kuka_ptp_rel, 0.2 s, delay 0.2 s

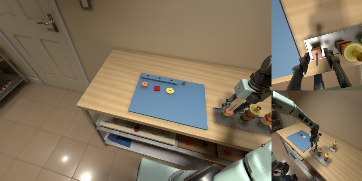R joints 50 32 31 109 -23 45 -9, 451 -206 89, 1 0 -100, 3 -100 0, 50. Torso joints 388. Base. Camera -7 156 659, 60 18 -78, 28 -96 0

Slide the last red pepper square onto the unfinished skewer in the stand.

PTP_REL {A1 0.55, A2 -4.12, A3 1.73, A4 -1.72, A5 3.22, A6 5.25, A7 -1.46}
